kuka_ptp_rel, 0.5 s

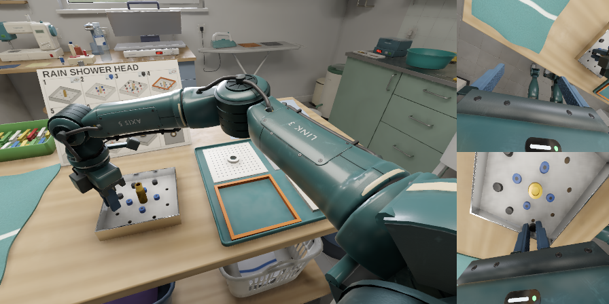R joints 95 9 -102 67 -81 82 -53, 535 -16 49, 0 0 -100, -94 -34 0, 13. L joints 119 44 -98 87 -70 103 -136, 481 244 253, 0 0 -100, 0 -100 0, 110. Torso joints 378. Base. Head -35 36. Camera 101 -50 442, 67 -46 -59, -57 -82 0

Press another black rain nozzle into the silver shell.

R: PTP_REL {A1 -2.38, A2 -0.46, A3 -1.05, A4 -0.76, A5 -1.44, A6 -2.13, A7 -0.12}
R: GRIP(0.5)
L: PTP_REL {A1 -0.07, A2 -0.05, A3 -0.03, A4 -0.15, A5 -0.03, A6 -0.02, A7 -0.11}
